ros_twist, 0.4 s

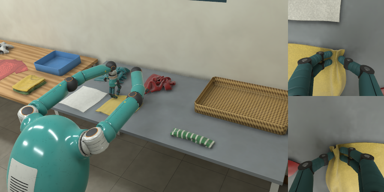R 682 -113 17, 1 1 -100, -100 4 -1, 13, tips 0 -13 141, 12 17 144, -12 17 144. L 693 86 16, 1 0 -100, 100 -3 1, 13, tips 0 14 141, 12 -17 143, -12 -17 144. Base. Camera -638 -1022 1153, 69 45 -56, 49 -87 -10

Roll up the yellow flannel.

right_twist: {linear: {x: 0.001, y: 0.000, z: -0.006}, angular: {x: 0.00, y: 0.00, z: 0.00}}
right_gripper: {position: 0.016}
right_thumb: {thumb_x: 0.000, thumb_y: -0.010, thumb_z: 0.008}
right_index: {index_x: 0.000, index_y: 0.003, index_z: 0.006}
right_middle: {middle_x: 0.000, middle_y: 0.002, middle_z: 0.004}
left_twist: {linear: {x: -0.002, y: -0.001, z: -0.002}, angular: {x: 0.00, y: 0.00, z: 0.00}}
left_gripper: {position: 0.017}
left_thumb: {thumb_x: 0.000, thumb_y: 0.011, thumb_z: 0.008}
left_index: {index_x: 0.000, index_y: -0.004, index_z: 0.006}
left_middle: {middle_x: 0.000, middle_y: -0.004, middle_z: 0.005}
cmd_vel: {linear: {x: 0.000, y: 0.000}, angular: {z: 0.000}}
